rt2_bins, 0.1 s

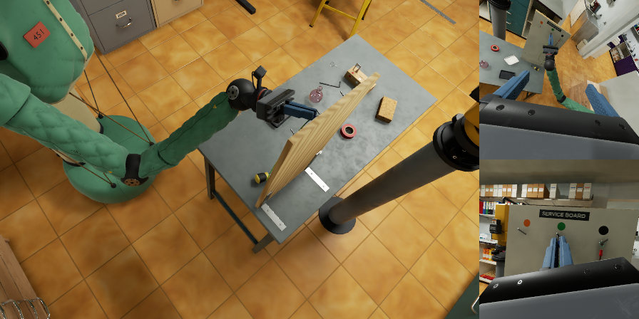R 919 -100 451, 86 -30 41, -45 -84 32, 5. L 565 244 713, 48 -71 -51, -61 -69 38, 110. Camera 810 -513 1022, -4 40 -92, 96 26 7

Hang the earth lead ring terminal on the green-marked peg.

0 130 127 127 128 128 128 255 128 128 128 128 128 128 0
